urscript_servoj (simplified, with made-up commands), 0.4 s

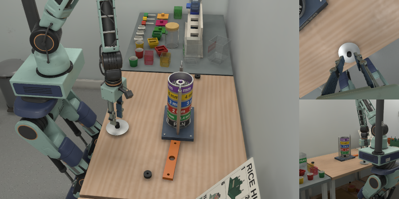R joints -12 32 -34 142 54 22 -51, 295 -96 68, -4 1 -100, -34 -94 0, 39. Torso joints 354. Base. Camera 568 -1011 934, -11 76 -64, 99 12 -2
servoj([-0.2098, 0.5532, -0.5970, 2.4805, 0.9349, 0.3786, -0.8826])
rq_move(183)
set_torso([0.354])
set_base([0.000, 0.000, 0.0000])

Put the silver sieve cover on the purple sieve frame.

servoj([-0.1067, 0.6020, -0.4803, 2.4736, 1.0364, 0.3127, -0.9800])
